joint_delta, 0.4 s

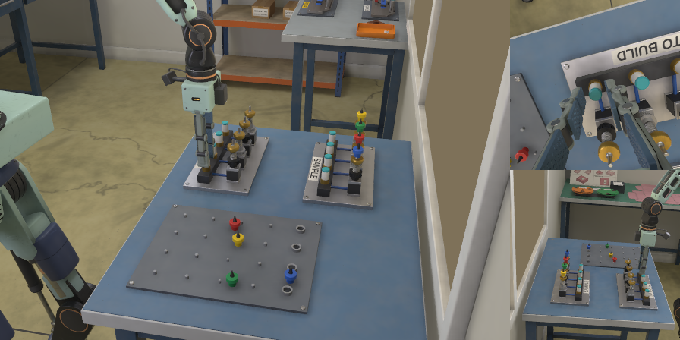R joints -41 36 -8 110 8 34 21, 412 265 60, 1 0 -100, -13 99 0, 31. Torso joints 398. Base. Camera 863 -750 673, -27 82 -51, 95 31 0

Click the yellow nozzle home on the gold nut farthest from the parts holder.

R542455489491491553468500 B500500500
